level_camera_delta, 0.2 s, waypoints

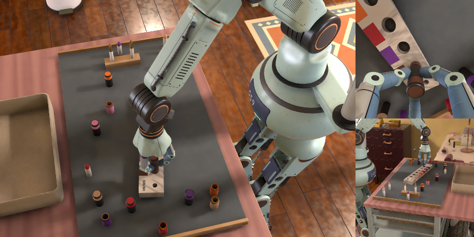R -49 995 615, 1 100 0, 52 0 -85, 16, tips 0 -16 146, 16 9 146, -13 8 146. Base. Camera 1073, 1 79 61, 100 -2 0

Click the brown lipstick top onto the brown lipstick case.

R500508500500500500502t500527484i469479475m532482474
